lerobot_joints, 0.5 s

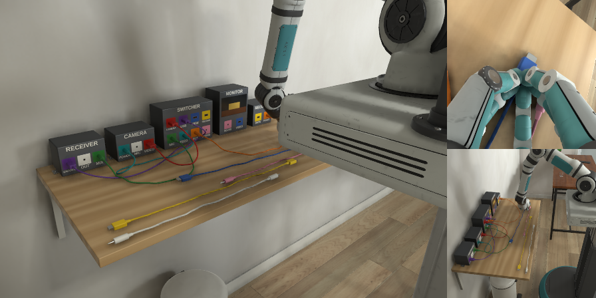R joints 16 55 110 93 -44 88, 479 -301 938, -6 -71 -70, -93 30 -22, 6, tips 0 -9 147, 8 -2 147, 9 9 149, -5 10 144, -10 -4 145. Torso joints 862. Base. Camera -161 588 1336, 71 -59 -38, -63 -77 1
{"j1.pos": 15.9, "j2.pos": 55.5, "j3.pos": 110.2, "j4.pos": 93.4, "j5.pos": -44.3, "j6.pos": 87.7, "grip.pos": 4, "thumb_x.pos": 0.0, "thumb_y.pos": -9.5, "thumb_z.pos": 146.8, "index_x.pos": 8.0, "index_y.pos": -1.8, "index_z.pos": 147.2, "middle_x.pos": 8.8, "middle_y.pos": 9.4, "middle_z.pos": 148.7, "ring_x.pos": -4.7, "ring_y.pos": 10.3, "ring_z.pos": 144.5, "little_x.pos": -10.0, "little_y.pos": -4.1, "little_z.pos": 144.7, "t1.pos": 862.0, "forward.pos": 0.0, "left.pos": 0.0, "turn_left.pos": 0.0}

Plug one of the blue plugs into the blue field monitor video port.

{"j1.pos": 16.0, "j2.pos": 53.9, "j3.pos": 111.2, "j4.pos": 94.1, "j5.pos": -44.1, "j6.pos": 86.6, "grip.pos": 3, "thumb_x.pos": 0.0, "thumb_y.pos": 8.2, "thumb_z.pos": 135.7, "index_x.pos": -15.4, "index_y.pos": 5.2, "index_z.pos": 129.4, "middle_x.pos": -9.8, "middle_y.pos": -13.3, "middle_z.pos": 128.7, "ring_x.pos": 4.9, "ring_y.pos": -6.5, "ring_z.pos": 131.6, "little_x.pos": 8.2, "little_y.pos": 2.4, "little_z.pos": 131.7, "t1.pos": 861.9, "forward.pos": 0.0, "left.pos": 0.0, "turn_left.pos": 0.0}
